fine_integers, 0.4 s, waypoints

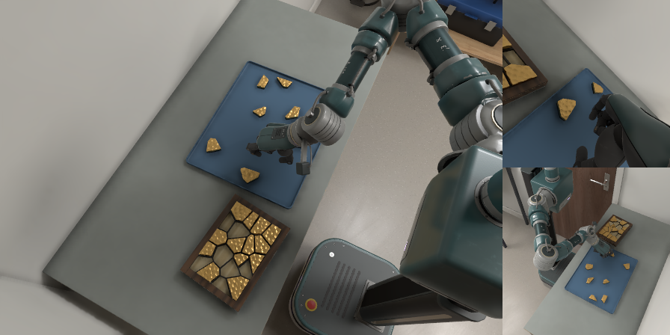R 440 -88 909, 0 0 -100, 98 19 0, 29, tips 16 16 107, 16 78 107, 6 44 74, -10 41 65, -22 40 59. Base. Camera 299 309 1759, 19 -38 -91, -89 -45 0
43990,-8839,90882,-20035,-24191,49,2938,1580,1626,10677,1593,7769,10747,636,4359,7420,-1027,4098,6506,-2156,3987,5855,0,0,0

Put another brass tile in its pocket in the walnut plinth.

40896,-17707,89476,-18930,-25039,13,2910,1498,1578,10677,1585,7777,10696,638,4340,7464,-1027,3996,6585,-2166,3889,5939,-7,9,2
